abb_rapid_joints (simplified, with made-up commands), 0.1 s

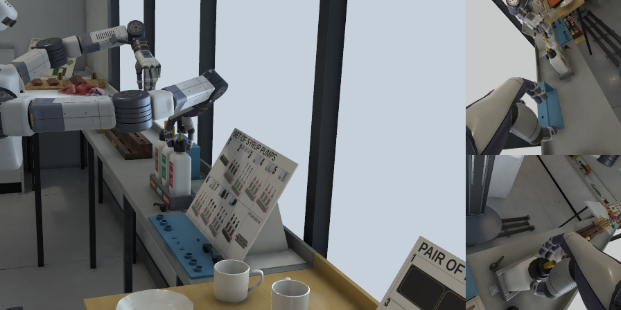R joints 94 23 -86 57 128 -95 -86, 593 -96 200, 0 1 -100, -56 83 1, 52, tips 15 13 124, 24 80 125, 6 80 126, -10 40 66, -21 39 59. L joints 114 51 -103 53 134 -92 -70, 600 385 304, 0 0 -100, -24 97 0, 52, tips 15 -13 124, 23 -81 126, 6 -81 125, -10 -40 66, -21 -39 59. Torso joints 632. Base. Camera 36 -1906 659, 36 90 -25, 93 -37 4
T_ROB_R: MoveAbsJ [94.0,22.7,-85.8,56.9,127.6,-95.2,-86.0], v10, fine, tool0;
T_ROB_R: g_MoveTo 51.7;
T_ROB_R: Set_thumb [14.9,13.4,124.3];
T_ROB_R: Set_index [24.1,80.0,125.3];
T_ROB_R: Set_middle [6.2,80.2,125.5];
T_ROB_R: Set_ring [-9.8,40.0,66.3];
T_ROB_R: Set_little [-21.5,38.9,59.4];
T_ROB_L: MoveAbsJ [114.2,51.3,-103.5,53.4,134.4,-91.9,-69.9], v10, fine, tool0;
T_ROB_L: g_MoveTo 52.5;
T_ROB_L: Set_thumb [15.4,-13.2,124.3];
T_ROB_L: Set_index [23.4,-80.6,125.5];
T_ROB_L: Set_middle [6.1,-80.7,125.1];
T_ROB_L: Set_ring [-9.7,-40.3,65.6];
T_ROB_L: Set_little [-21.5,-39.3,59.4];
Set_torso [631.9];
Set_base [0.0,0.0,0.0];

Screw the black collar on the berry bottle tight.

T_ROB_R: MoveAbsJ [94.1,22.8,-85.8,57.0,127.5,-95.1,-85.8], v10, fine, tool0;
T_ROB_R: g_MoveTo 45.9;
T_ROB_R: Set_thumb [14.9,19.4,124.3];
T_ROB_R: Set_index [24.2,74.0,125.3];
T_ROB_R: Set_middle [6.1,74.2,125.5];
T_ROB_R: Set_ring [-9.8,39.9,66.3];
T_ROB_R: Set_little [-21.3,38.8,59.4];
T_ROB_L: MoveAbsJ [114.2,51.3,-103.5,53.5,134.4,-91.9,-69.8], v10, fine, tool0;
T_ROB_L: g_MoveTo 52.4;
T_ROB_L: Set_thumb [15.3,-13.4,124.3];
T_ROB_L: Set_index [23.4,-80.4,125.5];
T_ROB_L: Set_middle [5.4,-81.0,125.1];
T_ROB_L: Set_ring [-10.1,-40.5,65.3];
T_ROB_L: Set_little [-21.4,-39.6,59.0];
Set_base [0.0,-0.2,0.0];
